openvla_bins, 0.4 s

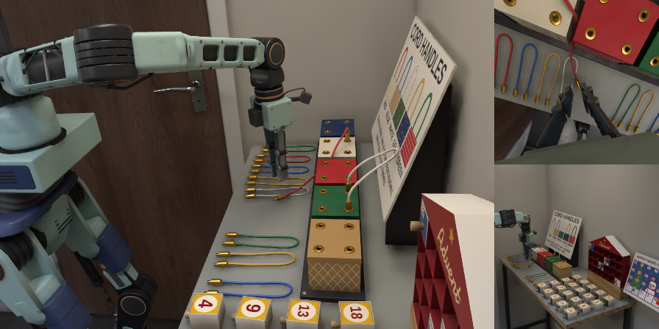R 76 13 1070, 14 89 44, 41 35 -84, 21. Base. Camera 584, -11 -89 -45

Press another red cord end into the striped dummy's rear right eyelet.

125 136 126 128 116 139 38 128 128 128
